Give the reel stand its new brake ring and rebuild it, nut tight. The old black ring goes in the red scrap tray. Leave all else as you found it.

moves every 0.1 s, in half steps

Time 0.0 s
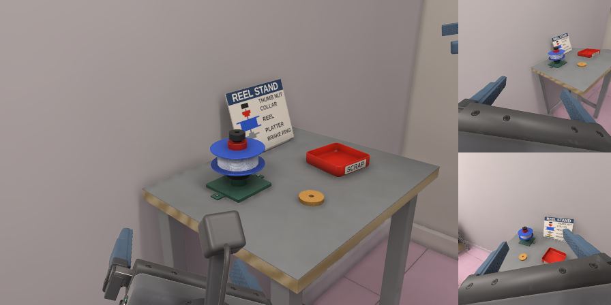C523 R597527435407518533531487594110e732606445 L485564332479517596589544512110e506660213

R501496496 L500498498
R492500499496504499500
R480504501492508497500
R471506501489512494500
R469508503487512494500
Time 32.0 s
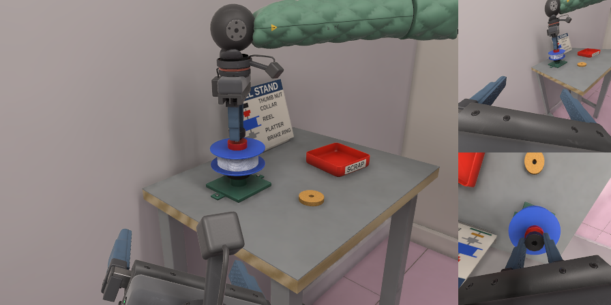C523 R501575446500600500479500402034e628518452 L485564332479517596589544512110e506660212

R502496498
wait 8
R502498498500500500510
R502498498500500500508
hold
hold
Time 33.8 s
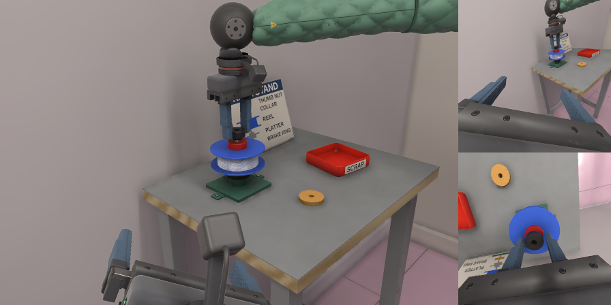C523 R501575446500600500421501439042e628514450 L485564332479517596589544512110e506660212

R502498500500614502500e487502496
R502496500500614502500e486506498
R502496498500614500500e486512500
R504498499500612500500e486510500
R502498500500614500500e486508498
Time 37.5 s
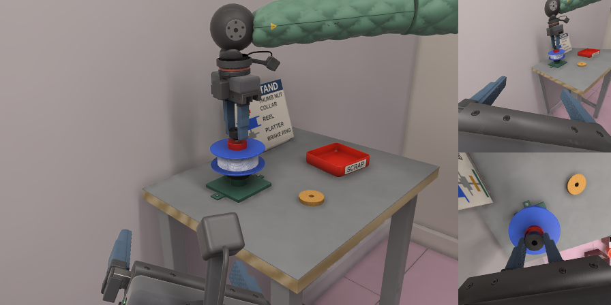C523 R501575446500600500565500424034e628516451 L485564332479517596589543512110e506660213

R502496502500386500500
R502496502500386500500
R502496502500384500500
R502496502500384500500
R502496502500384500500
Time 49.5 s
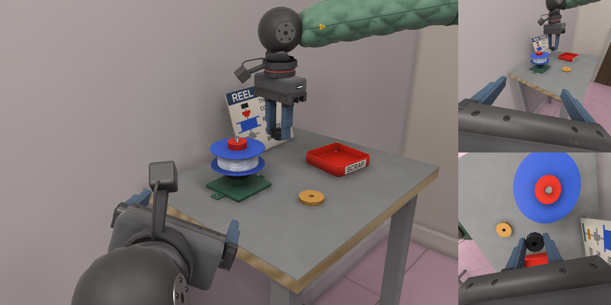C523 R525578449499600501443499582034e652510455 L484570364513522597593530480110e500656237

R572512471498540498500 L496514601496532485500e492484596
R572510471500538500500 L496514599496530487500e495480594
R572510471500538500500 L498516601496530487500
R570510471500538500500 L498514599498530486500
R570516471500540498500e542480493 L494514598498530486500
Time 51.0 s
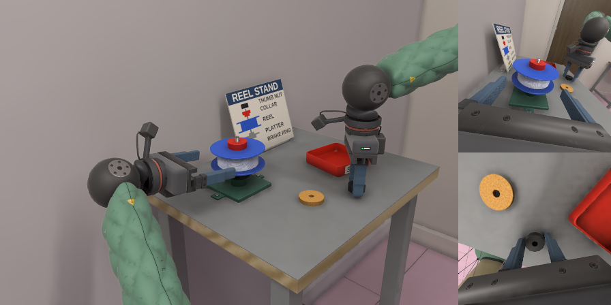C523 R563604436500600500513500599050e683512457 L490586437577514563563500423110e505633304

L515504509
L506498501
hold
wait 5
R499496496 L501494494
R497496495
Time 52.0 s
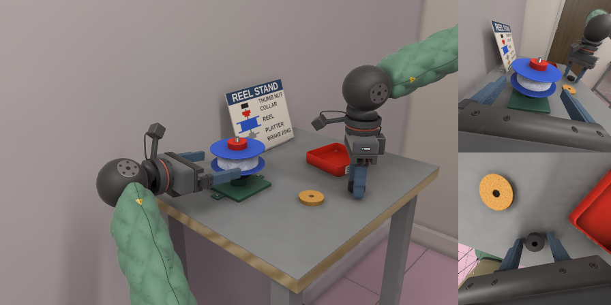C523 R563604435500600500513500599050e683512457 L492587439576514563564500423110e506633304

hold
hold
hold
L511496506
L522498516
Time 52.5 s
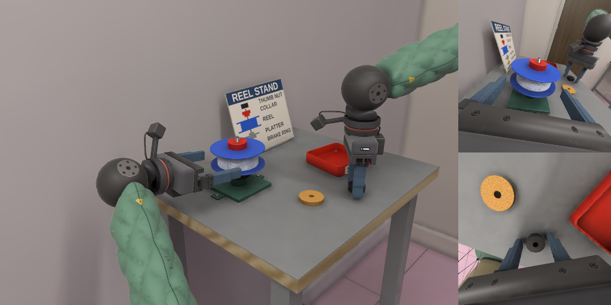C523 R563604435500600500513500599050e682512457 L493587439576514563564500423110e506633304

L532498526
L534498528
L538496529e523496530
L536496526
L533496522
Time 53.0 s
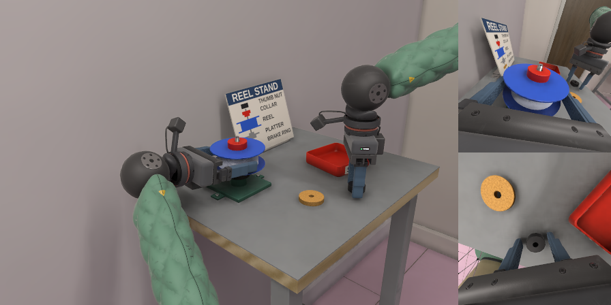C523 R563604435500600500513500599050e682512457 L502587447576514563564500423110e510633310

L522498516
L513496506
hold
hold
L498496498500500500473
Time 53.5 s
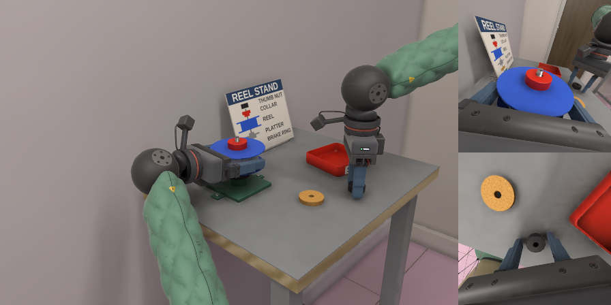C523 R563604435500600500513500599050e682512457 L505587449576514563564500423110e511633311

hold
hold
hold
hold
hold
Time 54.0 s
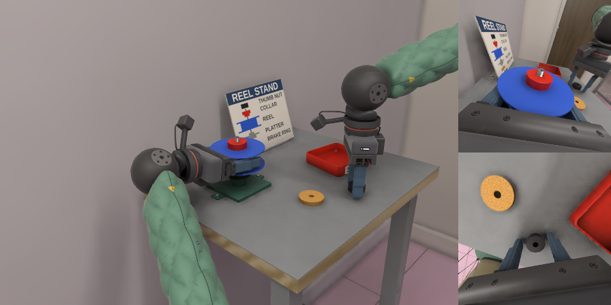C523 R563604435500600500513500599050e682512457 L505587449576514563564500423087e511633311

L503496496500500500494
hold
hold
hold
L500482498
L501464496
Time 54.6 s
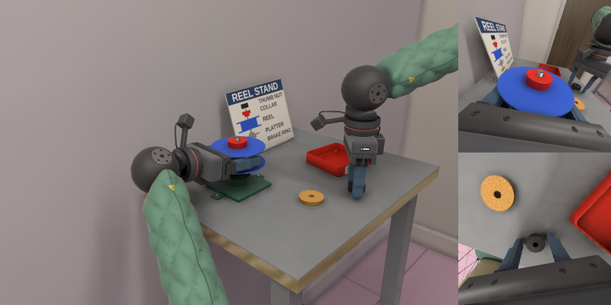C523 R563604435500600500513500599050e682512457 L505585449576514563564500423087e511633311

L501446496
L501436496
L500434498
L499436496e496468524
L493440491e495470517
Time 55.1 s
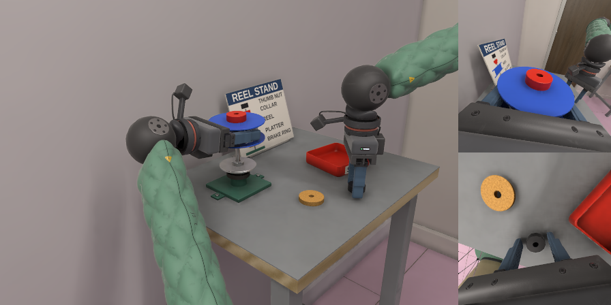C523 R563604435500600500513500599050e682512456 L505570449576514563564500423087e508626314

L485446483502498498500
L461458465502496498500
R501494496 L439472450500494500500
R496482497 L425484439500492500500
R490466498500502502500 L422490434500490500500e472504461
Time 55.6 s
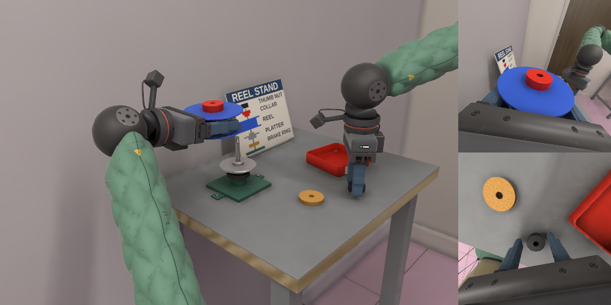C523 R562602435500600500513500599050e682511456 L491563438573514567568500426087e501623308

R469454503501506504500 L420496432500490500500
R444450509505512509513 L422496432500492500500
R417450513506518513500e436478494 L418496432500492500500
R405456513507520517520e428484494 L422496434502492500500
R398464516507522517500e422484493 L429496442502492500500
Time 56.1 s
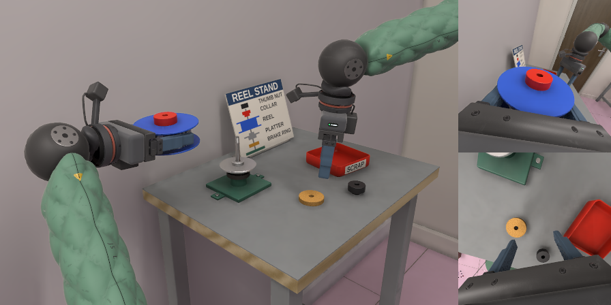C523 R543591439489599505527498596075e673505454 L470563421567514573573501432087e494624296

R396466517507522519512e416482490 L439496450500492500500
R398468516507522519500e417486488 L457494463
R398466518507522519509e413488486 L472494473500498500500
R398468516507522517500e412490483 L486496486
R398470516507522517500e410492481
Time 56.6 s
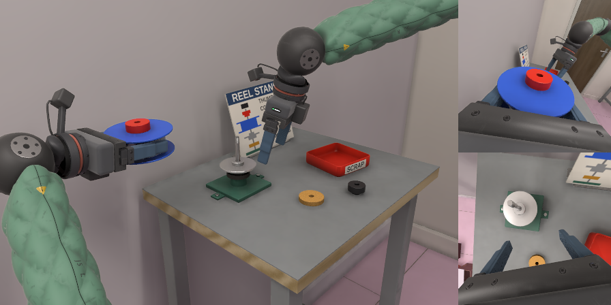C523 R516583444476596514546498589096e655499450 L461563415565514575575500434087e490624290

R404478515507520517500e414496482
R423488514508518515500e425502486
R446502507504512511500
R471512501503506507500
R490510500
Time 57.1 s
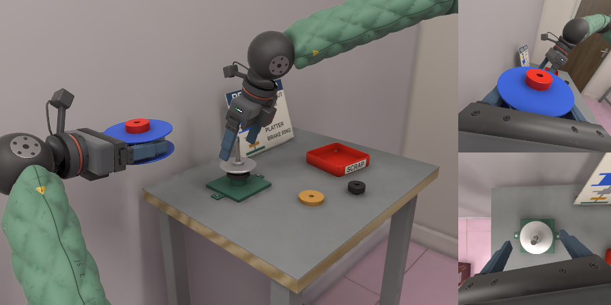C523 R501583446469593521556500583096e641498447 L461563415565514575575500434087e490623289

hold
hold
hold
R500508498 L501496496
R500520498
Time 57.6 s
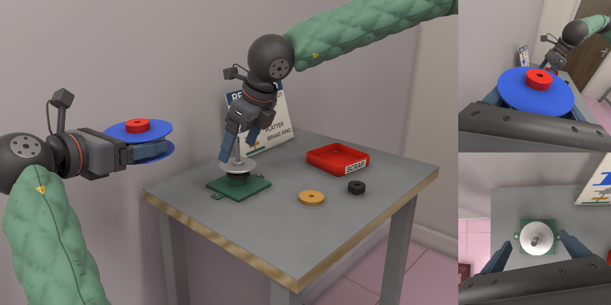C523 R501585446469593521556500583096e640498447 L461563414565514575575500434087e490623289

R500532498
R500536498
R502534498
R502522498
R500508498
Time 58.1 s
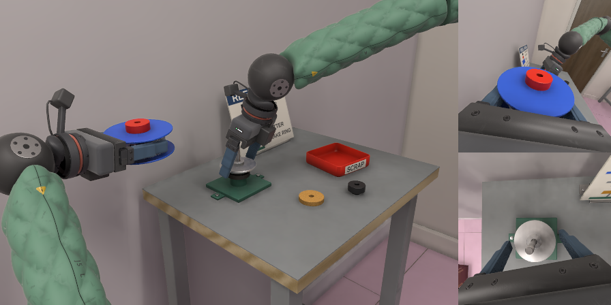C523 R501593447469593521556500583096e638500447 L461563415565514575575500434087e490623289

R501500496
hold
R501496496500500500480
hold
hold
hold
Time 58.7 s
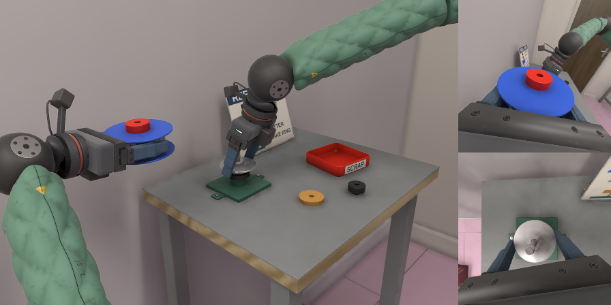C523 R501594447469593521556500583078e638501447 L461563415565514575575500434087e490623289

hold
hold
R500480498e489514502
R500460498e492506501
R502438498e497494495
R501424496e497488493
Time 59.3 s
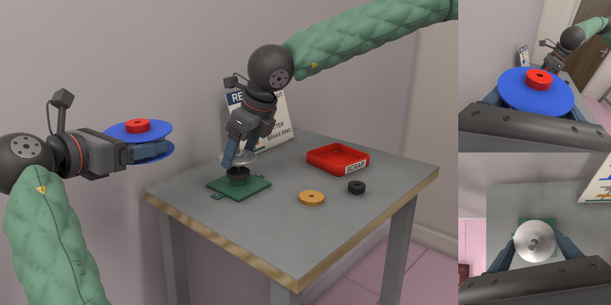C523 R501587447469593521556500583078e640499447 L461563415565514575575500434087e490623289

R501416496e497486491
R501418496e495486491
R503428492e493488491
R507440485e495490493
R516470462500496500500e497494495
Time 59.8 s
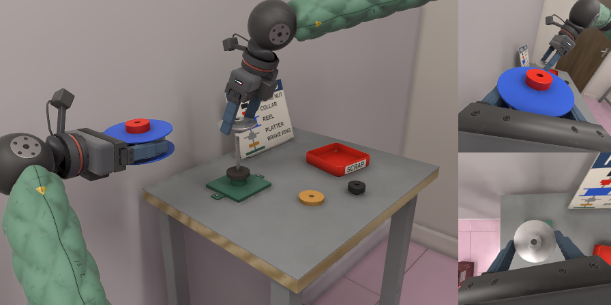C523 R501568445469593521556500583078e644493444 L461563415565514575575500434087e490624289

R525502437500494500500e498498498
R534526418500492500500e498502500
R537538409500490500500e496504501
R540544407500490500500e491506503
R538548407500492500500e486506502
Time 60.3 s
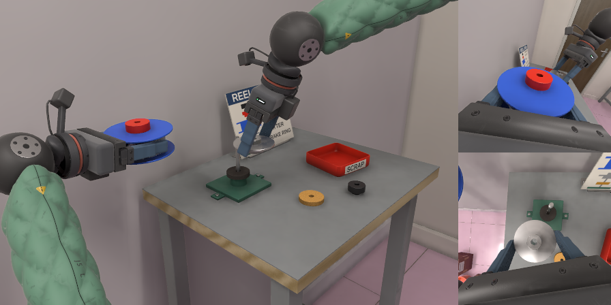C523 R510575426467593519549500587078e647490444 L461563415565514575575500434087e490624289

R535552412500492500500e480508501
R534560416500492500500e474512500
R530568428500492500500e467518503
R524574441500494500500e461524506
R517574460
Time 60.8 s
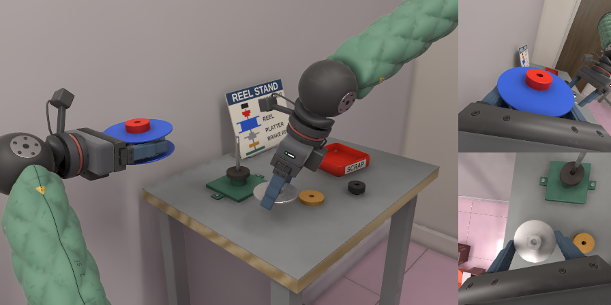C523 R518592406466592517544500590078e644491443 L461563414565514575575500434087e490623290

R510564477498498500500
R504544488
R503528494500498500516
R502510498
hold
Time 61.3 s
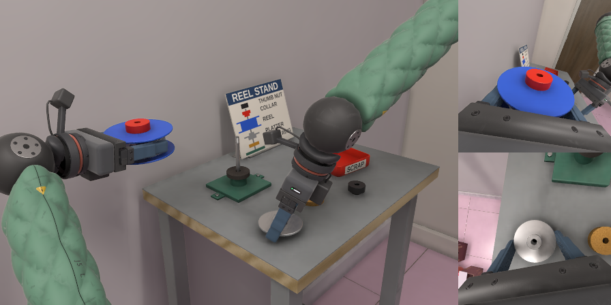C523 R519604403466593516542500591083e639494444 L461563415565514575575500434087e490624290

R500496498
hold
hold
hold
R500480498
R500462502
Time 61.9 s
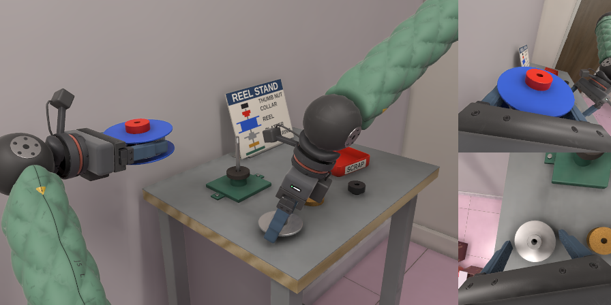C523 R519601404466593516542500591094e640494444 L461563415565514575575500434087e490624290

R493444517500502500500e508498501
R484442536500506500489e508504503
R474450563500508500500e501510506
R464462583502508500478e494518509
R460476595502510502500e486524512
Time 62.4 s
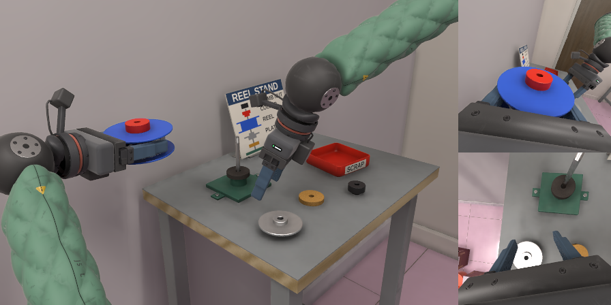C523 R512590419467593518547500588072e644493444 L461563415565514575575500434087e490623290

R459486599502510502490e480528511
R460494595502510502500e472530510
R460502593502510502500e466534511
R466512584502510502500e464536510
R473524565e462536510
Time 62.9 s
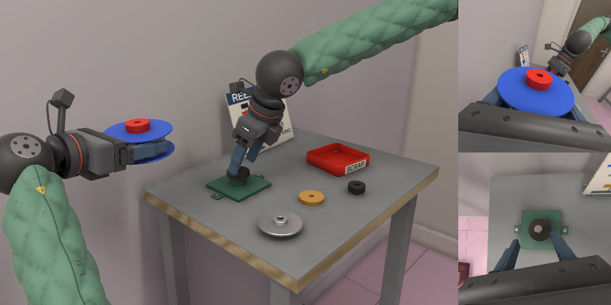C523 R502591443467592521555501584062e641499447 L461563415565514575575500434087e490624290

R483530540502504500500e466534509
R493526515
R500514502
hold
R501496496
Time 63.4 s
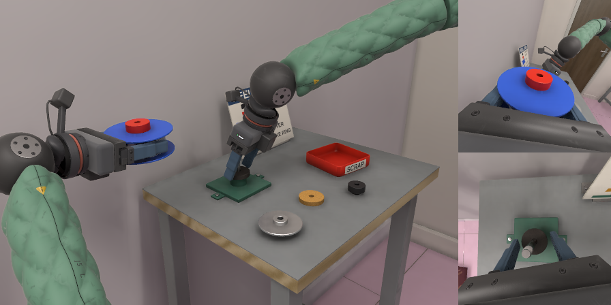C523 R501596447467592522556500583062e638502448 L461563415565514575575500434087e490624289

R501498496502500500485
hold
hold
hold
hold
hold
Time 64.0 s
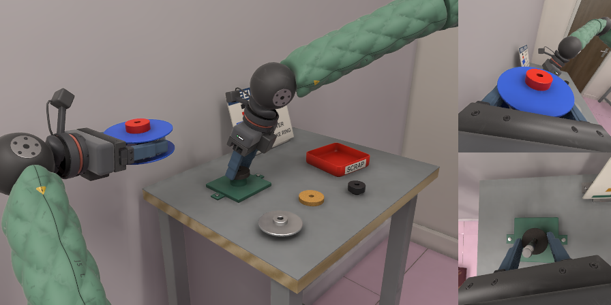C523 R501596447467592523556500583050e638502448 L461563415565514575575500434087e490624289

R500478498500500500497
R500458498
R501434496
R501420496e499490494
R501410496e501490494
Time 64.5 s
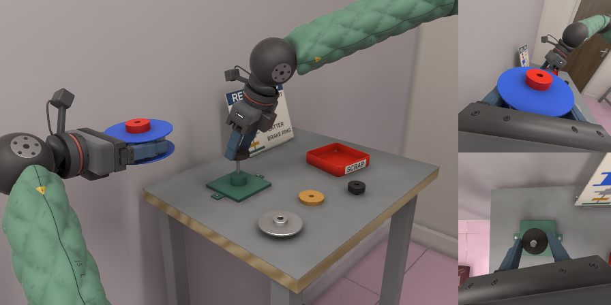C523 R501583447467592523556500583050e641498446 L461563414565514575575500434087e490624289

R502412498
R504422501
R512430502500502500500
R537464512500506500500e521502508
R563496525500510500500e542514517
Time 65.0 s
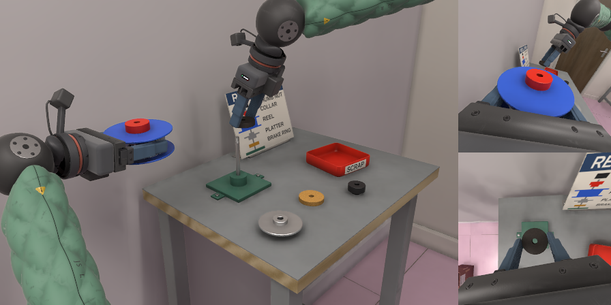C523 R506568449468592523558500581050e647492445 L461563414565514575575500434087e490624290

R586522534500512500500e555522523 L502496498500498500500
R597532538500514500500e565524523
R599536539500516500500e569526524
R597538538500514500500e565530521
R597540538500514498500e566532519
